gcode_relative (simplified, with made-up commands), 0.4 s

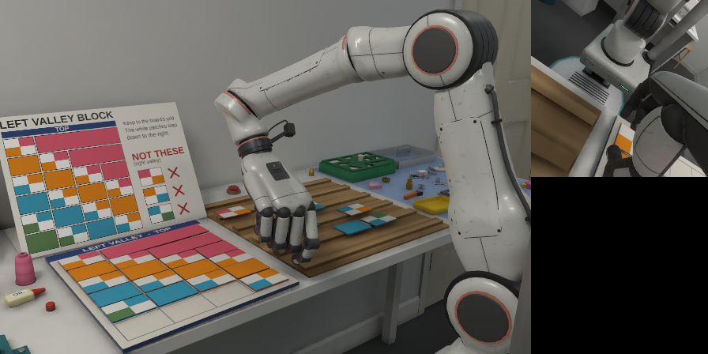R 443 71 46, 7 1 -100, -100 2 -7, 33, tips 21 29 161, 22 105 162, 9 62 104, -15 59 90, -31 55 82. Base. Camera -243 666 479, 75 -60 -30, -62 -78 2

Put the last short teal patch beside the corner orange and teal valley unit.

G91 G1 X22.0 Y-93.1 Z1.4 A0.1 B1.1 C-0.3 S33.6
M100 (thumb) 1.0 0.0 0.3
M100 (ring) -0.1 -0.6 2.3
M100 (little) 0.7 -0.3 0.9
